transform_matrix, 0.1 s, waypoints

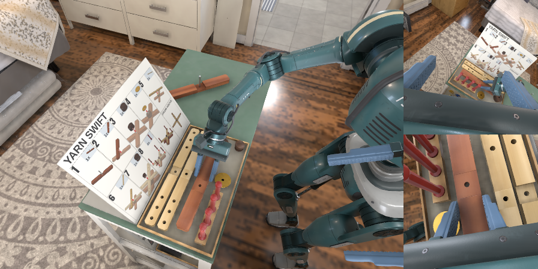R 516 48 50, 18 55 -82, 95 -32 0, 39. L 336 298 463, 86 -9 -50, 1 -98 21, 110. Base. Camera 523 433 777, 1 -60 -80, -100 -5 2
right matrix: 0.261 0.948 0.180 0.516 0.774 -0.317 0.548 0.048 0.577 -0.004 -0.816 0.050; gripper: 0.039
left matrix: 0.505 0.013 0.863 0.336 0.184 -0.979 -0.093 0.298 0.843 0.205 -0.497 0.463; gripper: 0.110
base: 0.000 0.000 0.000

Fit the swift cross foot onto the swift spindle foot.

right matrix: 0.262 0.948 0.180 0.516 0.772 -0.318 0.550 0.041 0.579 -0.005 -0.816 0.070; gripper: 0.030
left matrix: 0.505 0.014 0.863 0.335 0.184 -0.979 -0.092 0.298 0.843 0.205 -0.497 0.463
